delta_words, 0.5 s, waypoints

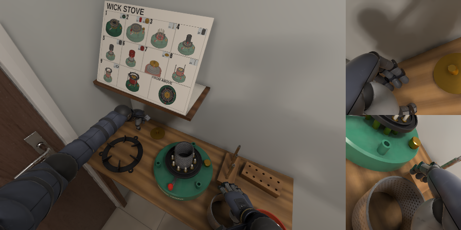R 197 677 168, 0 100 0, -11 0 99, 96, tips 15 -32 111, 21 125 111, 4 125 113, -12 126 109, -29 121 88. L -175 692 589, 0 100 0, -21 0 -98, 34, tips 15 -22 124, 21 -71 125, 4 -71 125, -12 -72 122, -28 -74 109. Base. Camera 771, 0 72 69, 100 0 0

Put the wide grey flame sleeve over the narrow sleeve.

R down 18 tipaway 0t500504503i500493505m500495504r500495504l501495505 L right 0 open 1t499500500i500501500m500500500r500500500l500500500 B500500500
